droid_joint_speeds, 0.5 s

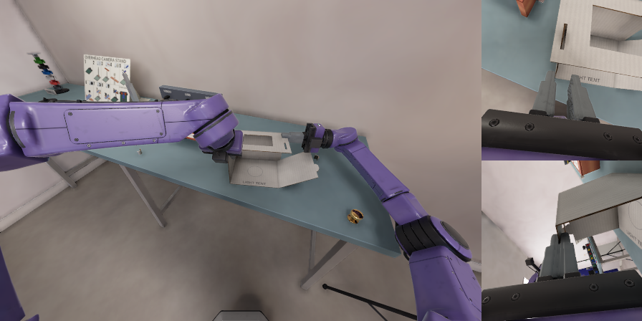R joints 67 42 127 65 128 85 -5, 631 -157 146, 7 100 1, -16 2 -99, 1. L joints 137 29 71 110 72 84 49, 506 37 172, 58 -7 -82, -11 -99 0, 21. Torso joints 617. Base. Head 0 42. Camera 133 0 480, 74 0 -67, 0 -100 0

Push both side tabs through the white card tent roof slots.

[0.00, 0.00, 0.00, 0.01, 0.00, -0.01, 0.01, 1.00, -0.14, -0.43, 0.03, -0.58, 0.05, -0.01, -0.13, 0.78, 0.000, 0.000, 0.000, 0.000, 0.00, 0.00]
